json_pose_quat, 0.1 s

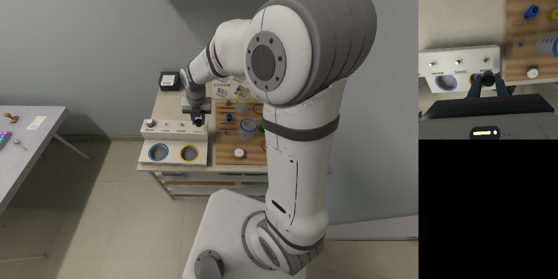R 380 367 182, -1 -1 -100, 33 -95 1, 29. Base. Head 20 57. Camera -11 174 717, 51 19 -84, 35 -94 0
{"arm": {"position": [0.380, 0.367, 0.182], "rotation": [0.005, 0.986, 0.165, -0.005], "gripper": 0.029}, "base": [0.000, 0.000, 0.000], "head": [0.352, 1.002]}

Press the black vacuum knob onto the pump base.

{"arm": {"position": [0.374, 0.417, 0.186], "rotation": [0.003, 0.986, 0.165, -0.005], "gripper": 0.000}}
